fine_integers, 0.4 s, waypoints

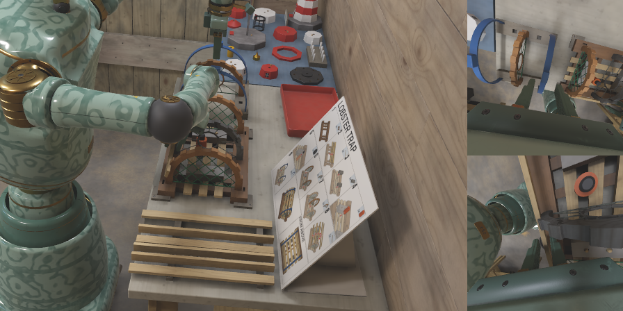R 389 -29 85, -31 0 -95, 95 0 -31, 21. L 478 271 220, 0 0 -100, 0 -100 0, 40. Base. Camera 506 -1212 956, 3 80 -60, 100 3 9
38904,-2851,8461,-20519,-20560,3221,2096,47839,27142,22021,-31397,-19,5,4028,0,0,0

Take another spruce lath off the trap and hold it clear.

38896,-2862,8444,-20518,-20564,3208,0,47794,27151,21941,-31404,-149,5,4028,-3,1,0
